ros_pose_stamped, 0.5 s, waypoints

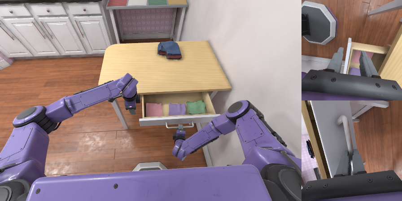R 396 -219 722, 80 -25 -55, -57 -1 -82, 12. L 449 76 919, 1 1 -100, 100 -1 1, 43. Base. Head -3 58. Camera 116 -4 1523, 53 -3 -85, -5 -100 0
right_pose: {position: {x: 0.3956, y: -0.2193, z: 0.7219}, orientation: {x: -0.581, y: 0.660, z: -0.408, w: 0.245}}
right_gripper: {position: 0.0118}
left_pose: {position: {x: 0.4486, y: 0.0762, z: 0.9192}, orientation: {x: 0.709, y: 0.705, z: 0.005, w: 0.000}}
left_gripper: {position: 0.0427}
base: {forward: 0.0000, left: 0.0000, turn_left: 0.000}
head: {pan: -0.054, tilt: 1.012}

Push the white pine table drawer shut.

right_pose: {position: {x: 0.5665, y: -0.2199, z: 0.7236}, orientation: {x: -0.575, y: 0.662, z: -0.410, w: 0.250}}
right_gripper: {position: 0.0001}
left_pose: {position: {x: 0.4500, y: 0.0764, z: 0.9182}, orientation: {x: 0.709, y: 0.705, z: 0.004, w: 0.000}}
base: {forward: 0.0002, left: 0.0000, turn_left: 0.001}
